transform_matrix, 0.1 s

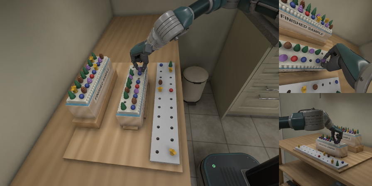R 580 -342 128, 5 -3 -100, 85 -53 6, 4, tips 15 33 125, 15 60 126, 7 44 67, -10 41 59, -22 40 54. Camera 549 145 518, 7 -66 -75, -100 1 -10
matrix: 0.527 0.848 0.051 0.580 0.850 -0.526 -0.031 -0.342 0.001 0.059 -0.998 0.128; gripper: 0.004; thumb: 0.015 0.033 0.125; index: 0.015 0.060 0.126; middle: 0.007 0.044 0.067; ring: -0.010 0.041 0.059; little: -0.022 0.040 0.054

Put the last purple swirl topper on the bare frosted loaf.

matrix: 0.527 0.849 0.050 0.579 0.850 -0.526 -0.031 -0.342 0.000 0.059 -0.998 0.131; gripper: 0.006; thumb: 0.015 0.031 0.125; index: 0.015 0.062 0.126; little: -0.021 0.041 0.053
